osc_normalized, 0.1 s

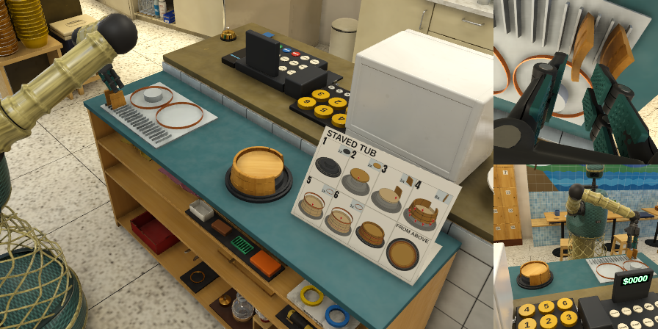R 716 32 112, 31 -15 -94, 12 99 -12, 30. Camera -227 -1496 1052, 59 51 -62, 65 -76 0

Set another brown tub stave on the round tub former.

[-0.001, -0.010, -0.006, 0.000, 0.000, 0.015, 0.47]
